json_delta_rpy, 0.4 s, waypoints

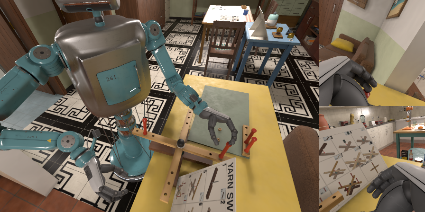R 519 -206 141, 40 66 -64, 85 -52 0, 39, tips 15 20 124, 21 74 125, 4 74 125. L 635 149 198, 76 -51 -40, -55 -83 2, 39, tips 15 -19 125, 21 -74 126, 5 -74 125. Base. Camera 759 -207 678, -60 41 -69, 59 81 -4

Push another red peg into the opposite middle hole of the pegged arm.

{"right": {"position": {"x": 1.2, "y": 0.7, "z": 0.7}, "thumb": {"thumb_x": -0.1, "thumb_y": 0.1, "thumb_z": 0.0}, "index": {"index_x": 0.0, "index_y": 0.5, "index_z": 0.1}, "middle": {"middle_x": 0.0, "middle_y": 0.1, "middle_z": 0.0}}, "left": {"position": {"x": -1.2, "y": -1.6, "z": -14.0}, "rotation": {"roll": -0.1, "pitch": 0.8, "yaw": -0.4}, "thumb": {"thumb_x": 0.2, "thumb_y": 0.3, "thumb_z": 0.0}, "index": {"index_x": 0.0, "index_y": -0.1, "index_z": 0.0}, "middle": {"middle_x": -2.0, "middle_y": -0.5, "middle_z": -0.1}}, "base": {"forward": -0.1, "left": 0.0, "turn_left": 0.0}}
